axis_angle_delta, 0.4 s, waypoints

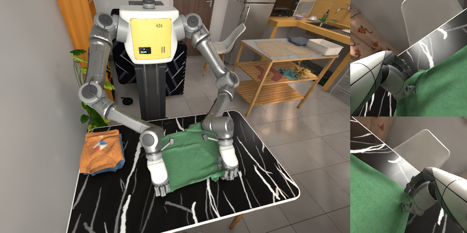R 769 -61 752, -1 0 -100, 100 7 -1, 26, tips 15 29 134, 25 72 135, 6 72 136, -12 72 132. L 767 222 755, 0 0 -100, -100 -8 0, 26, tips 15 -29 134, 25 -71 135, 7 -72 135, -11 -72 131. Base. Camera 1094 -113 1461, -71 20 -67, 23 97 4

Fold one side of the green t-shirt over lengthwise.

right position: 0.0 0.0 0.0; rotation: 0.28 -0.81 -0.51 0.1; gripper: 2.6; thumb: 0.0 -0.1 0.0; index: 0.0 0.1 0.0; middle: 0.0 0.0 0.0; ring: 0.0 0.0 0.0
left position: 0.1 0.1 -0.1; rotation: 0.16 -0.97 0.19 0.1; gripper: 2.6; thumb: 0.0 0.0 0.0; middle: 0.0 0.0 0.0
base: 0.0 0.0 0.0
